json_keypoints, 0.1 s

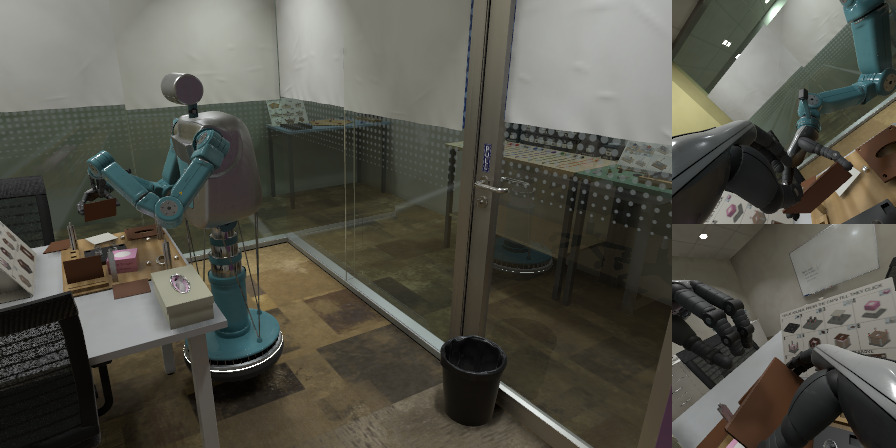R 468 -1 963, -14 88 -44, 99 16 0, 96, tips 15 -16 121, 21 111 121, 4 111 122. L 462 39 1042, 8 -42 -91, -16 89 -42, 26, tips 15 -28 124, 21 -68 125, 4 -70 125. Base. Camera 530 2005 1517, -45 -82 -34, -87 49 -2
{"right": {"points": [484.8, -107.1, 1015.9, 410.4, -10.2, 962.5, 524.9, 8.4, 962.8], "thumb": [15.4, -16.4, 120.6], "index": [21.2, 111.0, 121.3], "middle": [3.8, 111.0, 122.4]}, "left": {"points": [452.6, 88.6, 1151.0, 458.0, 59.4, 1032.5, 465.3, 18.2, 1051.9], "thumb": [15.3, -27.5, 123.6], "index": [20.7, -67.7, 124.8], "middle": [4.1, -69.6, 124.7]}, "base": [0.0, 0.0, 0.000]}

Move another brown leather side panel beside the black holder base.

{"right": {"points": [485.5, -104.6, 1014.3, 410.5, -3.9, 969.7, 525.0, 14.8, 970.1], "thumb": [14.8, -5.2, 123.7], "index": [20.4, 102.6, 124.2], "middle": [4.0, 105.0, 123.4]}, "left": {"points": [452.4, 89.2, 1151.4, 457.8, 60.3, 1032.7, 465.2, 18.4, 1052.5], "thumb": [15.3, -24.5, 124.6], "index": [20.7, -69.7, 125.8], "middle": [4.1, -69.6, 125.7]}}
